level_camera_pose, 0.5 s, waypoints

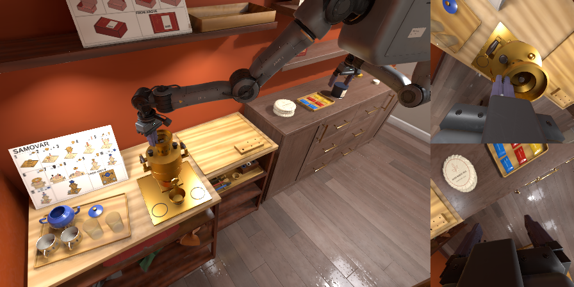R 732 583 1184, -4 99 15, 98 0 21, 94. L -246 632 699, 0 100 1, 52 -1 86, 5. Base. Camera 1732, 2 67 74, 100 -3 0
R683646546496599515598500521094 L438658425500600501552499586005 B500500500

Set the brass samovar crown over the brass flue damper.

L438659425501600501552499586045
